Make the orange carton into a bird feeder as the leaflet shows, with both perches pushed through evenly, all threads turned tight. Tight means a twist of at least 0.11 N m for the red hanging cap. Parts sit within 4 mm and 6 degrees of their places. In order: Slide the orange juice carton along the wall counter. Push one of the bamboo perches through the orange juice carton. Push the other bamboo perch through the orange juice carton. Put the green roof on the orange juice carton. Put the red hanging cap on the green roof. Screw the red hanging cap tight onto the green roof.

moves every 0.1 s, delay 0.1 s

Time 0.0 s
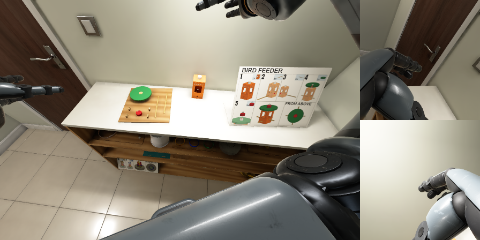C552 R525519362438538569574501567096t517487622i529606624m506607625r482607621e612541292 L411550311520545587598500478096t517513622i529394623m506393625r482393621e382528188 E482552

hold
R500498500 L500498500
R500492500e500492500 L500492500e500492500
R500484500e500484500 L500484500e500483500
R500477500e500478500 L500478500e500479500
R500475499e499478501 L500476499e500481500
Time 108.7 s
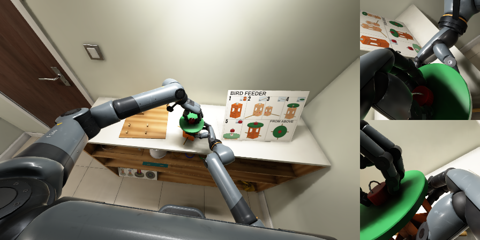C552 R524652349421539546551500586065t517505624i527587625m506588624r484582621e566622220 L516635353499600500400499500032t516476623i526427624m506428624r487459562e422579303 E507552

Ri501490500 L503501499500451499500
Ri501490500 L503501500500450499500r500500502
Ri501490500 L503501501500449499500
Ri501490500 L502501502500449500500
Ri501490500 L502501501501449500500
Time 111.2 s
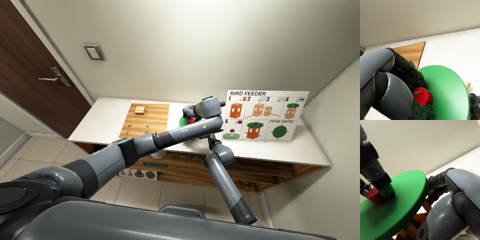C552 R523652349421539546551500586065t517505624i527587625m506588625r484582621e565622219 L516635354501600500558499419026t518475623i525433624m506432624r487460564e453602291 E507552

Ri501490500 L499499500500538500500r500500497
Ri501490500 L499499500501541499500m500509498r500500497e456493503
Ri501490500 L500499499501541499500r500500497
Ri501490500 L500499499501541500500
Ri501490500 L500499500500541500500r500499498
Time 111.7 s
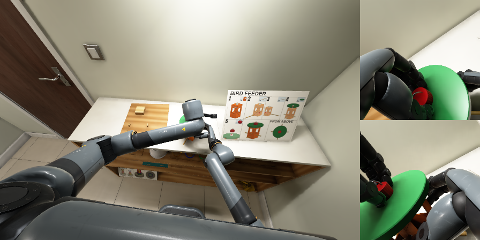C552 R524652349421539547551500586066t517505624i527587625m506588625r484582621e565622220 L517635353500600500492500400025t517475623i525434624m506432625r487459559e434599292 E507552

Ri501490500 L499499500500541499500
Ri501490500 L499499500501541499500e472478507
Ri501490500 L499498500501541499500r500499499
Ri501490500 L499499500500541499500
Ri501490500 L499499500500541499500
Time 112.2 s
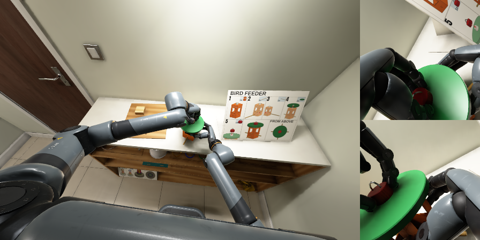C552 R524652349421539547551500586066t517505624i527587625m506588625r484582621e565622219 L516635353500600500425500433025t517474623i525434624m506432625r487458557e419589295 E507552

Ri501490500 L499498500500539499500
Ri501490500 L500498501500531499500
Ri501490500 L500498501500521499500
Ri501490500 L501498501500511499500
Ri501490500 L501498500
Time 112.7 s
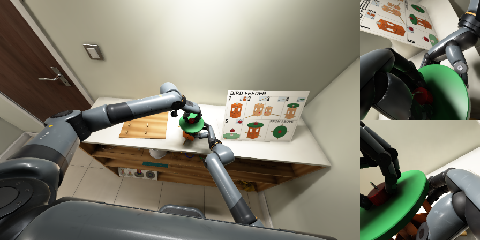C552 R524652349421539547551500586066t517505624i527587625m506588625r484582621e565622219 L516635353501600500402501483025t517474623i525434624m506432625r487458557e417578301 E507552

Ri501490500
Ri501490500
Ri501490500 L500499500500501500500t501481495i499508498m500512495
Ri501490500 L500499500500506500500t502473491i499512497m500516493
Ri501490500 L500499500500512500500i499513496
Ri501490500 L500499501501517500500t502472490i499513496m500517493
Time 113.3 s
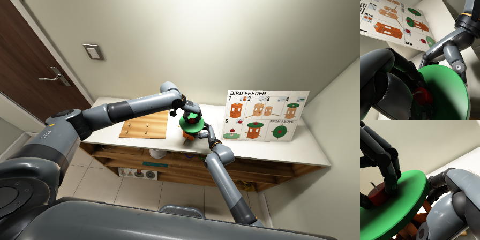C552 R524652349421539547551500586065t517505624i527587625m506588625r484582621e565622219 L516635352501600499401501487024t517474623i525434624m506432625r487458557e418578302 E507552

Rt499519499i501490500 L499499501501520500500r500499499
Ri501490500 L499499500500517500500
Ri501490500 L500499500500512500500
Ri501490500
Ri501490500
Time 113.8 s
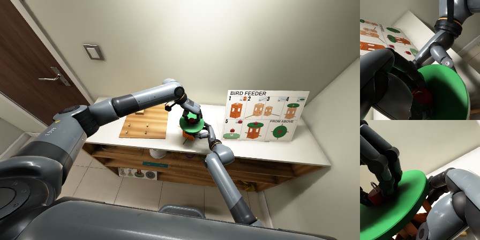C552 R524652349421539547551500586066t517505624i527587625m506588625r484582621e565622219 L516635352501600500401501517023t517473623i525435624m506432625r486457556e423577305 E507552

Ri501490500
Ri501490500
Ri501490500 L500499500500502500500
Ri501490500 L500499500500506500500
Ri501490500 L500499500500511500500
Ri501490500 L500499501500517500500
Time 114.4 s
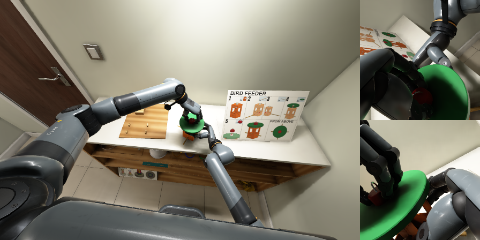C552 R524652349421539547551500586065t517505624i527587625m506588625r484582621e565622219 L516635353501600500403501524023t517473623i525435624m506432625r486457556e425577305 E507552

Ri501490500 L500499501500520500500
Ri501490500 L499499501500518500500
Ri501490500 L499499500500512500500
Ri501490500 L500499500500506500500
Ri501490500
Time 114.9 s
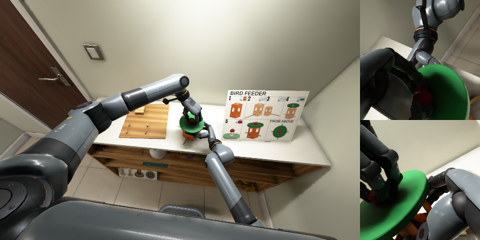C552 R524652349421539547551500586066t517505624i527587625m506588625r484582621e565622219 L515635353501600500414501550023t517473623i525435624m506432625r486457556e432576308 E507552

Ri501490500
Ri501490500
Ri501490500 L500499500500501500500
Ri501490500 L500499500500506500500
Ri501490500 L500499500500510500500
Ri501490500 L500499500500511500500
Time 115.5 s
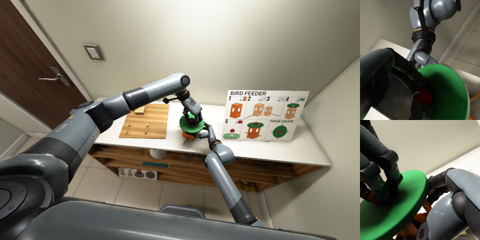C552 R524652349421539547551500586066t517505624i527587625m506588625r484582621e565622219 L515635353501600500416501554023t517473623i525435624m506432625r486457556e434575308 E507552

Ri501490500 L500499500500510500500
Ri501490500 L500499500500506500500
Rt500519499i501490500
Ri501490500
Ri501490500
